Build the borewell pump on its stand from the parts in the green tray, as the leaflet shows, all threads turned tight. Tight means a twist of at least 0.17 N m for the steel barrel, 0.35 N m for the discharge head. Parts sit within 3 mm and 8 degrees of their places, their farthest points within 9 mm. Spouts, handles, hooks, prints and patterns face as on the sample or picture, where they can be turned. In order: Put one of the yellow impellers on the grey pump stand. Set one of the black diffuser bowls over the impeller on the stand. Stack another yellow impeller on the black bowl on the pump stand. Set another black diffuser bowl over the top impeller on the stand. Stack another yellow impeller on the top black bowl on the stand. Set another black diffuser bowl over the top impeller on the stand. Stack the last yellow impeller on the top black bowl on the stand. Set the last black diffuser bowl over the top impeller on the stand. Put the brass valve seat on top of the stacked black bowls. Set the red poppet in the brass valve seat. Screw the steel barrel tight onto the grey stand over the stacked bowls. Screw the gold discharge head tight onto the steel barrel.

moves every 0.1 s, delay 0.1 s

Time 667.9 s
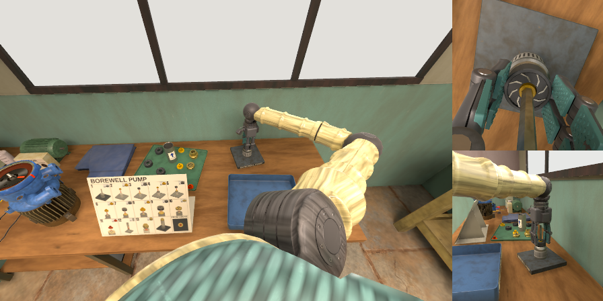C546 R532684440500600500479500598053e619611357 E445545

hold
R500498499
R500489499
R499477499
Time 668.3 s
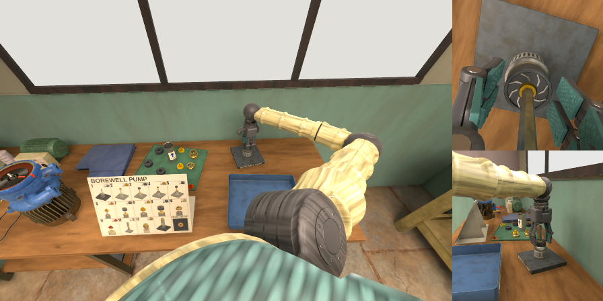C546 R533683440500600500479500598061e619611357 E445545

R499463499
R498453499e499499501
R497448499
R492452499
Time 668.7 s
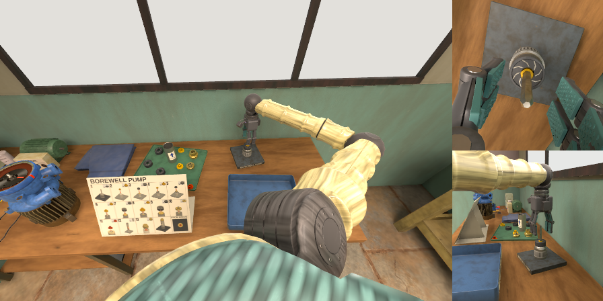C546 R532669440500600501479499598061e619611355 E445545

R474470500499498500500
R457492503499496500500
R449507505500496499500
R449513504500496499470
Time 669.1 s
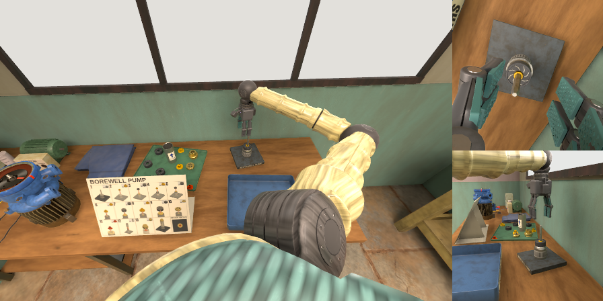C546 R521656440499600500476500597061e613604362 E445545

R449514504500496500500
R449514505500496501500
R450515505500496501500
R452515504501496501500
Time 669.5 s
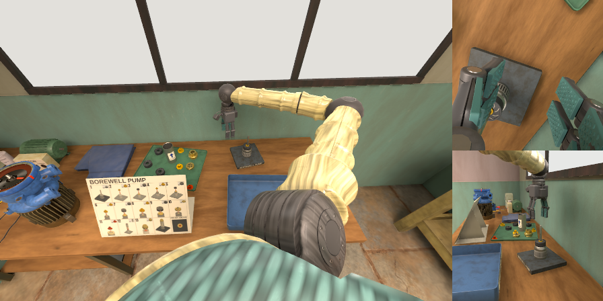C546 R499662442501600499470501595061e598586378 E445545

R453514504501496501500
R452514504500496501500
R450514505500495501500
R450515506501495501500
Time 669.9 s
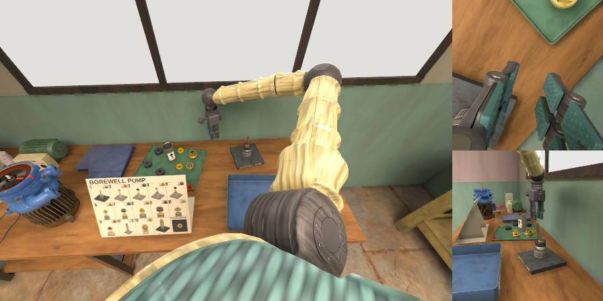C546 R477668444501600499464501593031e574564390 E445545

R449515506501496501500
R449516505500496501500
R450517506500497501500
R450518507501498501500
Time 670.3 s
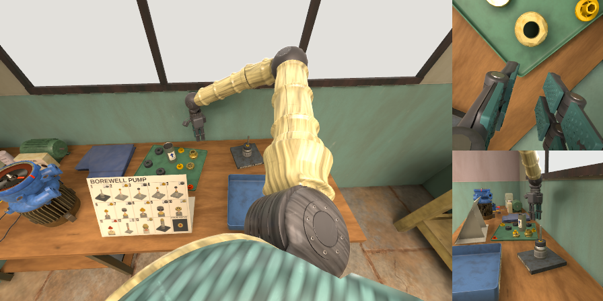C546 R456675448501600500458501591031e547556399 E445545

R451519507501498501500
R453520508
R460523508500499501500
R470528508500499501500
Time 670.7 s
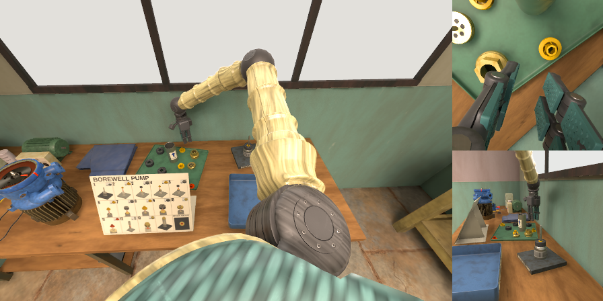C545 R436681453501600500455500589031e525559405 E445545

R483529506
R493524503
R498513500
R500504498
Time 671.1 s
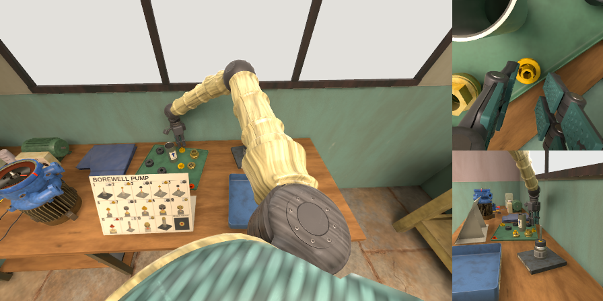C546 R427693455500600499455501589031e512567403 E445545

hold
hold
hold
hold
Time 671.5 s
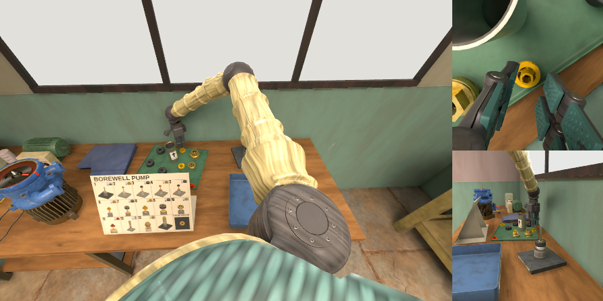C545 R427694456500600500454500589031e512568405 E445545

hold
R501498499
R501499500
hold
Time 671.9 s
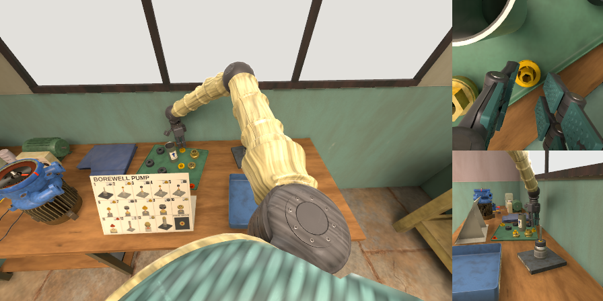C546 R427694456500600500454500589031e512568405 E445545

hold
hold
R499510497500497500497
R498520496500494500500
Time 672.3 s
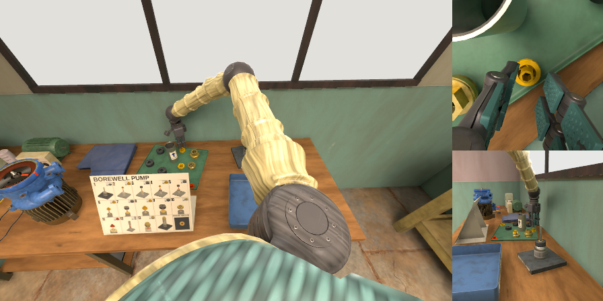C546 R427694456500600500454500589031e512568404 E445545

R498521498
R499513500
R501505499
hold
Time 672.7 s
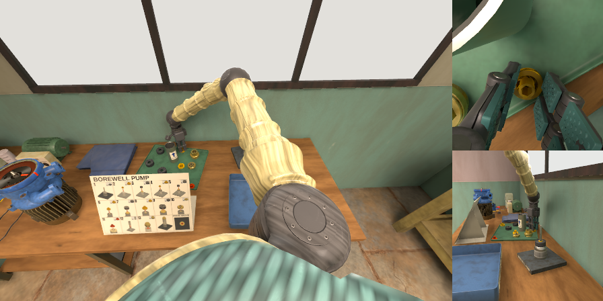C546 R427703455500600500450500586028e509573404 E445545

R500499499501500500481
hold
hold
hold
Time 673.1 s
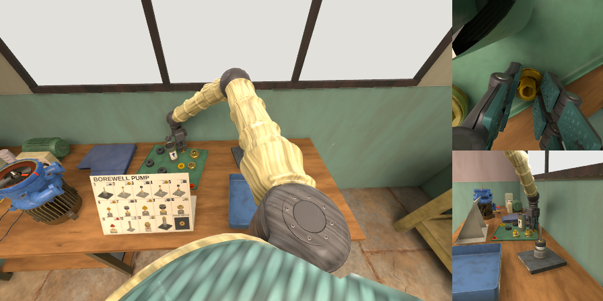C546 R427703455500600500450500586016e509573404 E445545

hold
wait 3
R499499499
hold
hold
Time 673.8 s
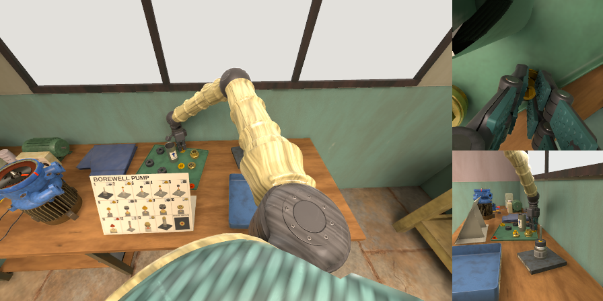C546 R427703455500600500450500587011e509573404 E445545

hold
R500488499
R500475499
R503462499
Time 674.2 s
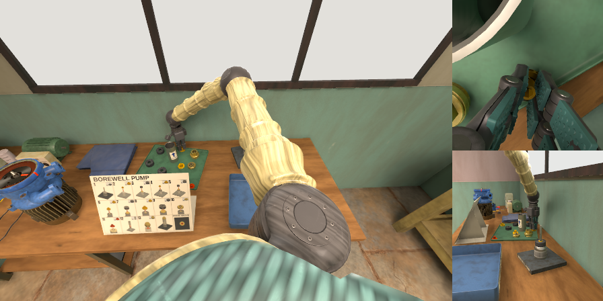C546 R427700455500600501450499587011e510572404 E445545

R509456498
R522460496
R536470495499501500500
R545477495
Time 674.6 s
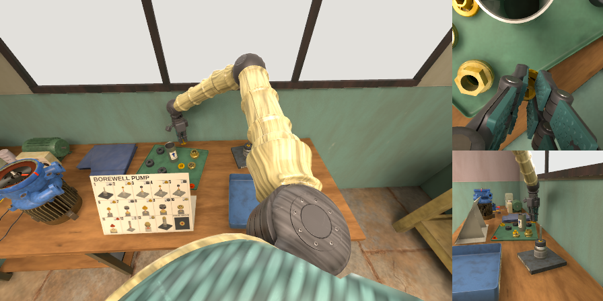C546 R434683454500600501450499587011e521562405 E445545

R548479494499501499500
R547481493
R548482493500502499500
R549483493500503500500
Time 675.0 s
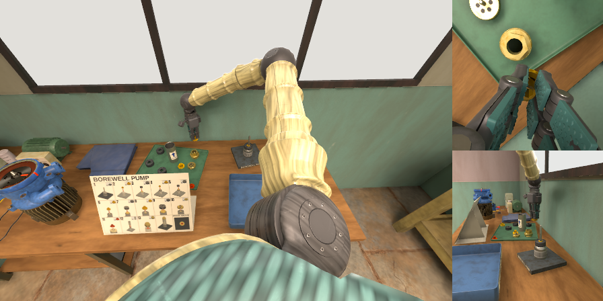C546 R454674452500600501451499587011e544557403 E445545

R549483493499503500500
R549484494499504499500
R549484494499504499500
R547485493500503499500
